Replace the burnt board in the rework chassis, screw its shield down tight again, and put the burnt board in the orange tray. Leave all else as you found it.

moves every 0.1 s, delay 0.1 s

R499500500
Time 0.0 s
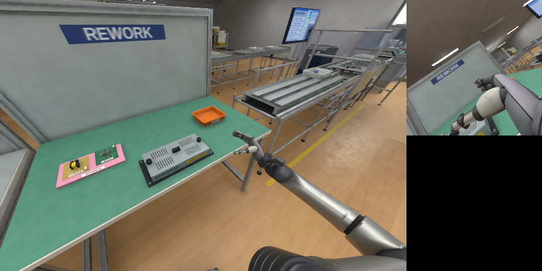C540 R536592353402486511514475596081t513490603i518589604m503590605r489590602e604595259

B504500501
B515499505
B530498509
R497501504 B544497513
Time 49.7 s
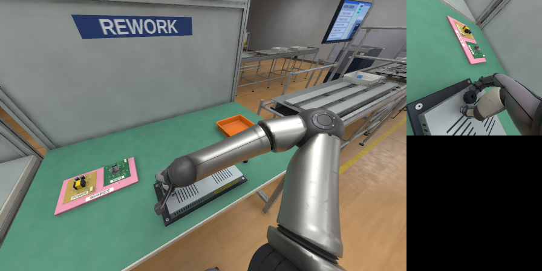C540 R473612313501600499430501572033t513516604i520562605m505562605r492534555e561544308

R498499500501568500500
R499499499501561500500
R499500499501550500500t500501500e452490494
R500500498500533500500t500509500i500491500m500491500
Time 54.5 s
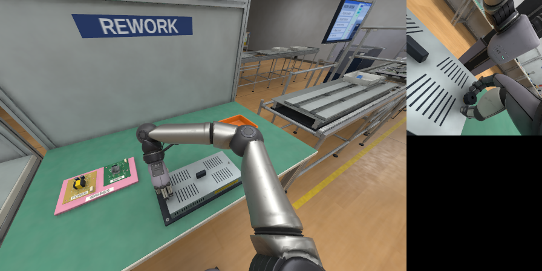C540 R473612313500600501527501404033t512516604i520562605m505562605r492533556e533564321

R500499499499568500500
R500499499500568500500
R500499499500568500500e554495485
R499499499500567501500
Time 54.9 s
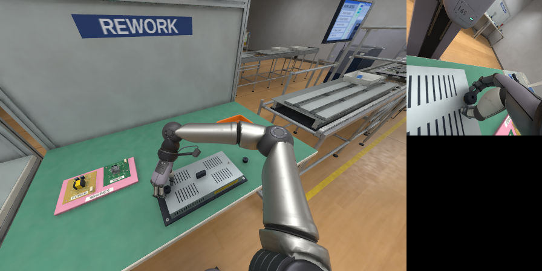C540 R473612313501600501447501415033t512516604i520562605m505562605r492533556e551563319

R499499499500565501500
R499498498500562501500e531483480
R499498498500558501500
R499498498500555501500
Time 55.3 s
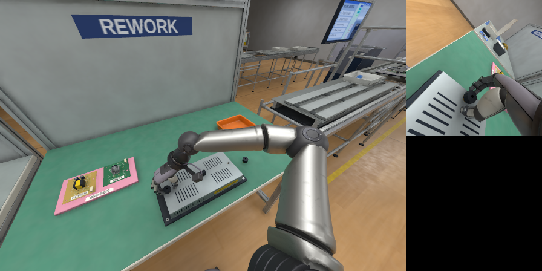C540 R473612313501600501403501478033t512516604i520562605m505562605r492533556e566558313

R499499499500554501500e499474489
R499499499500554501500
R499499499500554501500
R498499500500557501500
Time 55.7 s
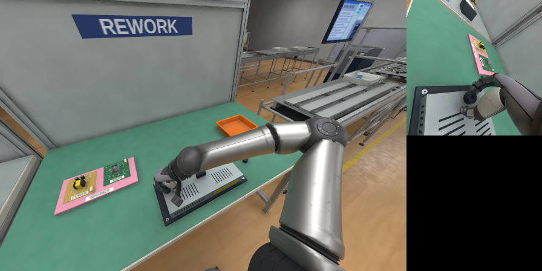C540 R473612313501600500409501542033t512516604i520562605m505562605r492533556e567550309

R498499500500562501500
R498499500501566501500
R499499500501568500500
R499499499501562500500
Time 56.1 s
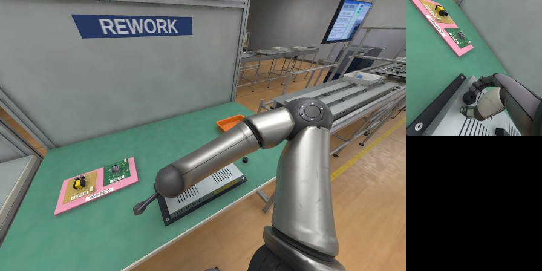C540 R473612313500600500462500593033t512516604i520562605m505562605r492533556e552538308

R499499499500551500500
R499500499500535500500t500509500i500493500m500492500
R500500499500519500500t500512500i500489500m500489500
R500500499500502500500i500490500m500489500
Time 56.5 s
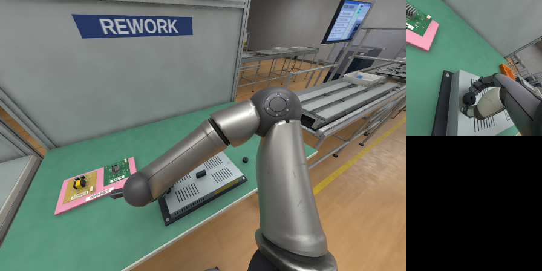C540 R473612313500600500519500598026t512520605i520558605m505558605r492533556e534532305

R500499499500485500500t501503499i500501500m500501500e514504504
R500500500500467500500t501509497i499500499m500499498r500500498
R500500500500450500500t502516495i499496498m499496497
R500499500500439500500t500515495r500500497e561521508
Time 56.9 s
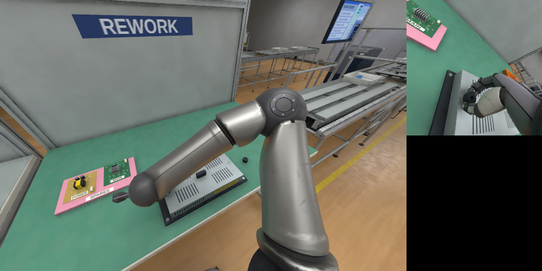C540 R473612313500600500498500600020t513523605i520556605m505556605r492534555e537533306

R500499500500433500500t500517495i499492498m500493498
R500499500500434500500t499516495r500500498
R500499500501439500500r500500498e547523497
R500499500501444501500m500492497r500500498
